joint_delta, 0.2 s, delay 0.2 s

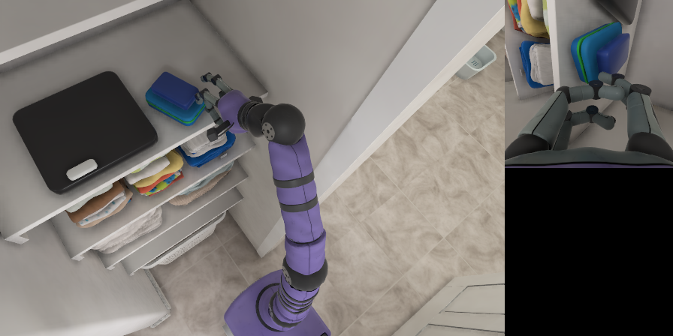R joints 23 8 9 42 17 80 -18, 568 -61 1586, 78 12 -62, 61 9 79, 0, tips 18 29 104, 18 22 146, -18 57 147, -18 22 97. Torso joints 594. Camera 201 160 2215, 26 -30 -92, -59 -80 9

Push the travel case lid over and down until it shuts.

R542403481616574451453500t500500500i500502500r500500501
